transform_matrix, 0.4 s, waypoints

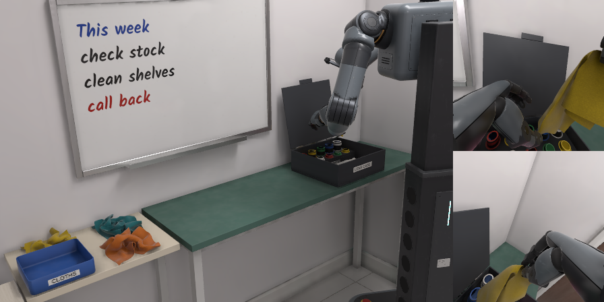R 470 92 352, 27 2 -96, 55 -82 14, 0, tips 16 37 123, 24 51 125, 6 50 126, -13 48 121. L 456 198 212, 51 -53 -68, -82 -54 -18, 60, tips 16 -8 124, 27 -85 125, 6 -85 125, -16 -85 121. Base. Camera -1426 887 740, 95 -12 -30, -14 -99 -5
right matrix: 0.789 0.550 0.273 0.470 0.566 -0.824 0.024 0.092 0.238 0.136 -0.962 0.352; gripper: 0.000; thumb: 0.016 0.037 0.123; index: 0.024 0.051 0.125; middle: 0.006 0.050 0.126; ring: -0.013 0.048 0.121
left matrix: 0.271 -0.819 0.506 0.456 -0.650 -0.543 -0.532 0.198 0.710 -0.185 -0.679 0.212; gripper: 0.060; thumb: 0.016 -0.008 0.124; index: 0.027 -0.085 0.125; middle: 0.006 -0.085 0.125; ring: -0.016 -0.085 0.121
base: 0.000 0.000 0.000

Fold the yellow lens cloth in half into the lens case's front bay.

right matrix: 0.789 0.550 0.273 0.469 0.566 -0.824 0.024 0.092 0.238 0.136 -0.962 0.353; thumb: 0.022 0.072 0.105; index: 0.022 0.030 0.114; middle: 0.006 0.037 0.118
left matrix: 0.268 -0.821 0.505 0.481 -0.651 -0.541 -0.533 0.162 0.710 -0.185 -0.679 0.206; ring: -0.016 -0.086 0.121
